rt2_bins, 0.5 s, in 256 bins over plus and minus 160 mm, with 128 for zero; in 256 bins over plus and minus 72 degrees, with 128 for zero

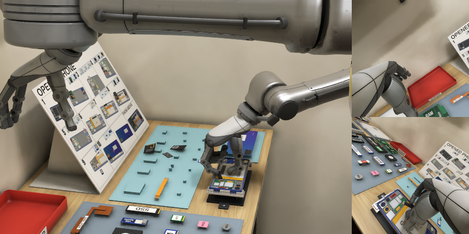R 387 -369 44, -1 7 -100, 96 29 1, 9, tips 17 33 122, 18 69 124, 7 47 80, -11 44 71. L 673 -26 310, 0 0 -100, -100 0 0, 104, tips 9 10 133, 25 -112 135, 6 -113 135, -11 -113 131. Base. Camera 195 876 736, 22 -89 -39, -97 -23 -2

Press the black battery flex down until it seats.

0 125 127 126 129 128 122 232 128 128 128 128 128 128 128 128 128 128 128 128 128 128 128 128 128 128 0 128 128 128 128 128 128 128 128 128 128 128 128 128 128 128
